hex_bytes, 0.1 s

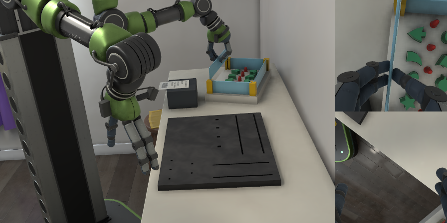R -128 442 756, 0 100 0, 63 0 -78, 126, tips 0 -75 146, 12 74 147, -12 74 147. L 152 536 1591, 0 96 28, 93 10 -36, 0, tips 0 7 144, 12 -7 146, -12 -8 146. Base. Camera 656, -4 42 90, 99 11 0

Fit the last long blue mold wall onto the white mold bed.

8008008008008008000008008008008008008008008008007FC80680F800800800FFF800800800800800800800800800800800800
